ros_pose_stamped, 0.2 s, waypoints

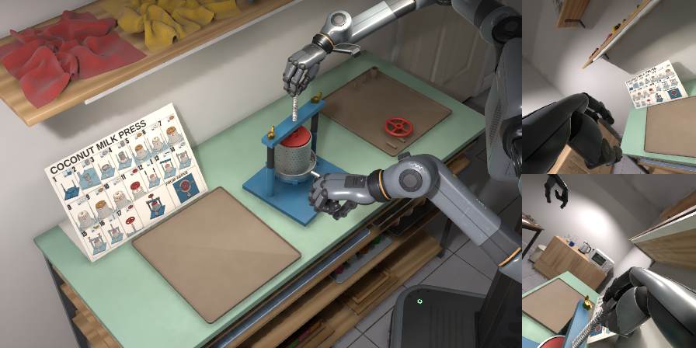R 637 -116 1135, 27 38 -88, 52 72 47, 13, tips 15 32 123, 25 63 124, 6 60 123, -13 40 63. L 489 398 1232, 34 0 -94, -94 0 -34, 24, tips 17 -18 124, 26 -74 125, 6 -44 75, -13 -40 66. Base. Camera 429 1316 2236, 15 -70 -70, -98 -21 0
right_pose: {position: {x: 0.6375, y: -0.1157, z: 1.1354}, orientation: {x: 0.299, y: 0.923, z: 0.230, w: 0.071}}
right_gripper: {position: 0.0132}
right_thumb: {thumb_x: 0.0151, thumb_y: 0.0320, thumb_z: 0.1225}
right_index: {index_x: 0.0250, index_y: 0.0634, index_z: 0.1242}
right_middle: {middle_x: 0.0056, middle_y: 0.0600, middle_z: 0.1232}
right_ring: {ring_x: -0.0132, ring_y: 0.0404, ring_z: 0.0630}
left_pose: {position: {x: 0.4891, y: 0.3979, z: 1.2325}, orientation: {x: -0.695, y: 0.698, z: -0.122, w: 0.121}}
left_gripper: {position: 0.0240}
left_thumb: {thumb_x: 0.0167, thumb_y: -0.0184, thumb_z: 0.1236}
left_index: {index_x: 0.0260, index_y: -0.0739, index_z: 0.1248}
left_middle: {middle_x: 0.0056, middle_y: -0.0439, middle_z: 0.0749}
left_ring: {ring_x: -0.0131, ring_y: -0.0404, ring_z: 0.0664}
base: {forward: 0.0000, left: 0.0000, turn_left: 0.000}

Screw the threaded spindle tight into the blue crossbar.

right_pose: {position: {x: 0.6373, y: -0.1125, z: 1.1379}, orientation: {x: 0.424, y: 0.872, z: 0.220, w: 0.103}}
right_gripper: {position: 0.0000}
right_thumb: {thumb_x: 0.0206, thumb_y: 0.0600, thumb_z: 0.1105}
right_index: {index_x: 0.0240, index_y: 0.0478, index_z: 0.1181}
right_middle: {middle_x: 0.0056, middle_y: 0.0495, middle_z: 0.1177}
right_ring: {ring_x: -0.0132, ring_y: 0.0404, ring_z: 0.0603}
left_pose: {position: {x: 0.4895, y: 0.3990, z: 1.2319}, orientation: {x: -0.695, y: 0.698, z: -0.122, w: 0.121}}
left_gripper: {position: 0.0245}
left_thumb: {thumb_x: 0.0168, thumb_y: -0.0178, thumb_z: 0.1236}
left_index: {index_x: 0.0254, index_y: -0.0735, index_z: 0.1248}
left_middle: {middle_x: 0.0056, middle_y: -0.0439, middle_z: 0.0750}
left_ring: {ring_x: -0.0132, ring_y: -0.0404, ring_z: 0.0665}
base: {forward: -0.0001, left: 0.0000, turn_left: 0.000}
